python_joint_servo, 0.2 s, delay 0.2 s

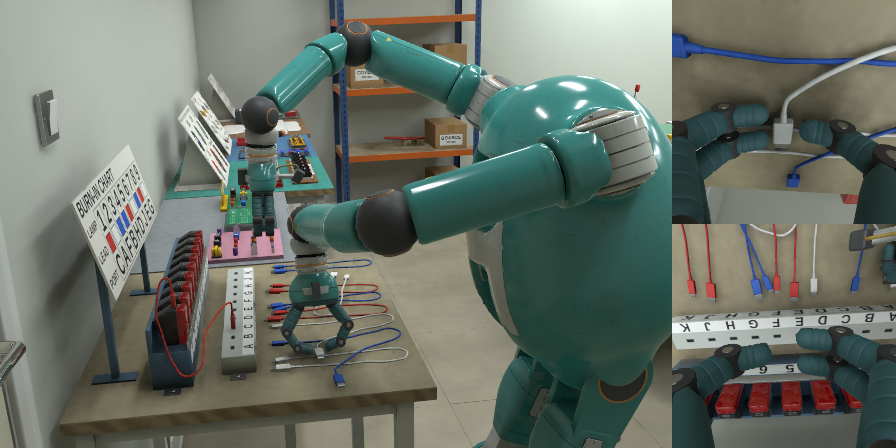R joints 120 54 -117 90 118 -62 -44, 518 -182 180, 4 1 -100, 0 100 1, 19, tips 0 -18 129, 12 17 131, -12 18 131. L joints 84 17 -83 75 76 -91 80, 434 2 5, -2 26 -97, -100 -6 0, 22, tips 0 20 130, 12 -19 131, -12 -19 131. Torso joints 480. Base. Camera 521 1140 587, -11 -95 -29, -99 12 -4
right.servo_j([2.089, 0.939, -2.042, 1.564, 2.063, -1.090, -0.762])
right.gripper.move(0.019)
right.move_thumb(0.000, -0.018, 0.129)
right.move_index(0.012, 0.017, 0.131)
right.move_middle(-0.012, 0.018, 0.131)
left.servo_j([1.475, 0.296, -1.447, 1.317, 1.327, -1.593, 1.398])
left.gripper.move(0.022)
left.move_thumb(0.000, 0.020, 0.130)
left.move_index(0.012, -0.019, 0.131)
left.move_middle(-0.012, -0.019, 0.131)
torso.move(0.480)
base.move(0.000, 0.000, 0.000)

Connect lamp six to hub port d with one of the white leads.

right.move_index(0.012, 0.018, 0.131)
left.servo_j([1.461, 0.311, -1.442, 1.333, 1.318, -1.573, 1.397])
left.move_thumb(0.000, 0.021, 0.130)
left.move_index(0.012, -0.020, 0.131)
